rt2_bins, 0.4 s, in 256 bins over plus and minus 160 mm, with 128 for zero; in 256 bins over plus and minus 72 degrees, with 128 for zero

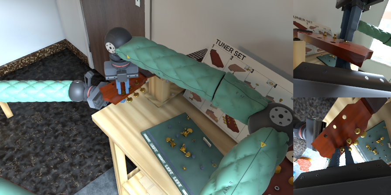R 677 117 1026, 0 0 -100, 56 -83 0, 16. L 676 127 973, 6 -98 16, -100 -7 0, 0. Base. Camera 73 -295 1719, 62 33 -71, 46 -89 -1

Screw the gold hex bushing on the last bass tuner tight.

0 128 128 128 128 127 128 255 128 129 128 128 128 128 255 128 128 128
